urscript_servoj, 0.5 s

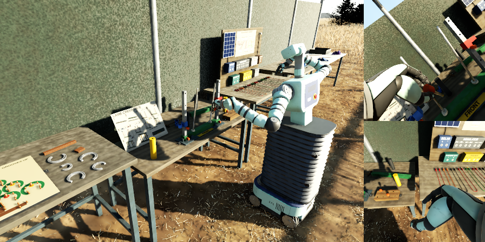R joints -25 95 67 123 139 -93 102, 370 -325 427, -3 62 -78, 88 -36 -32, 30, tips 13 10 105, 13 69 106, 5 36 62. L joints -25 59 45 116 102 -46 1, 409 504 281, 52 -16 -84, -85 3 -53, 13, tips 13 -25 104, 20 -51 105, 5 -50 105. Torso joints 201. Base. Camera -605 1711 883, 69 -60 -41, -66 -75 -2
servoj([-0.4433, 1.6560, 1.1743, 2.1386, 2.4252, -1.6192, 1.7726]) # right
rq_move(161) # right
set_thumb([0.013, 0.010, 0.105]) # right
set_index([0.013, 0.069, 0.106]) # right
set_middle([0.005, 0.036, 0.062]) # right
servoj([-0.4411, 1.0300, 0.7940, 2.0309, 1.7819, -0.7948, 0.0183]) # left
rq_move(214) # left
set_thumb([0.013, -0.025, 0.104]) # left
set_index([0.020, -0.051, 0.105]) # left
set_middle([0.005, -0.050, 0.105]) # left
set_torso([0.201])
set_base([0.000, 0.000, 0.0000])

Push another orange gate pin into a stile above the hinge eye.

servoj([-0.4435, 1.6572, 1.1730, 2.1377, 2.4243, -1.6181, 1.7719]) # right
servoj([-0.2304, 0.7763, 0.8774, 1.8686, 1.9860, -0.7680, -0.4706]) # left
rq_move(255) # left
set_thumb([0.014, -0.035, 0.101]) # left
set_index([0.019, -0.046, 0.103]) # left
set_middle([0.005, -0.047, 0.103]) # left
set_base([0.000, 0.000, 0.0003])
